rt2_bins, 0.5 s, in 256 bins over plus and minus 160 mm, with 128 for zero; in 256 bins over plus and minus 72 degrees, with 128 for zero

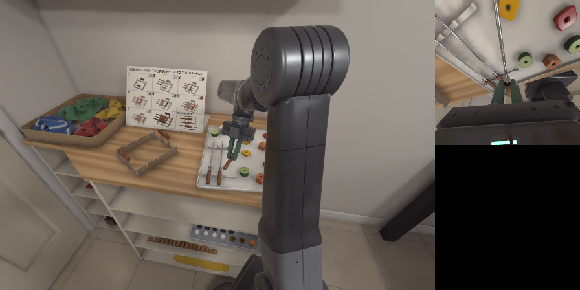R 327 341 204, -42 -8 -91, 17 -98 1, 13. Base. Head 40 39. Camera -103 57 673, 60 49 -63, 64 -77 0

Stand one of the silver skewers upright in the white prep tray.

0 154 138 134 130 112 49 254 128 128 128 128 128
